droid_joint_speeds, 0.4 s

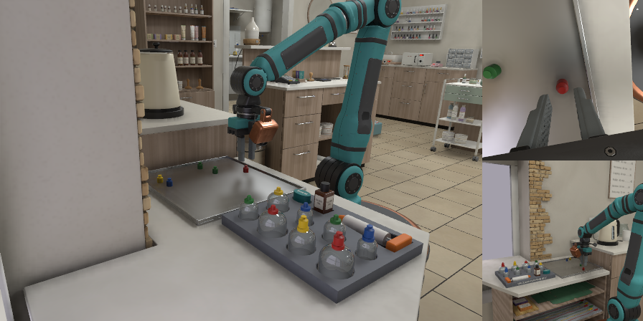R joints -7 -14 133 0 61 -96, 461 51 777, 0 1 -100, -97 -22 -1, 28. Camera 903 1016 1096, -38 -87 -30, -92 40 2

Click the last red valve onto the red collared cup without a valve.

[0.00, 0.00, 0.00, 0.00, 0.00, 0.00, 0.75]
